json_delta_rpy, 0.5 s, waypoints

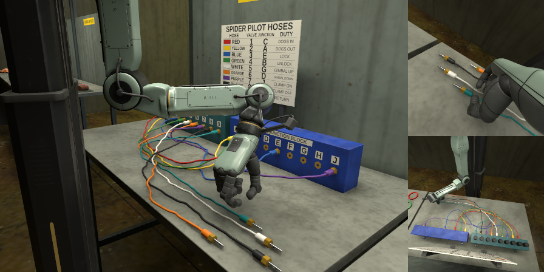R 327 -200 44, 14 -11 -98, -90 -43 -8, 11, tips 23 35 128, 23 77 131, 8 53 89, -14 48 79. Base. Camera 69 -822 415, 24 93 -29, 97 -25 0

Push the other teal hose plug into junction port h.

{"arm": {"position": {"x": -1.9, "y": -15.9, "z": -35.3}, "rotation": {"roll": 0.4, "pitch": 1.8, "yaw": -1.3}, "index": {"index_x": -0.1, "index_y": 0.2, "index_z": -0.2}, "middle": {"middle_x": 0.0, "middle_y": 0.1, "middle_z": 0.2}, "ring": {"ring_x": 0.0, "ring_y": -0.4, "ring_z": -0.5}}, "base": {"forward": 0.2, "left": 0.0, "turn_left": 0.0}}
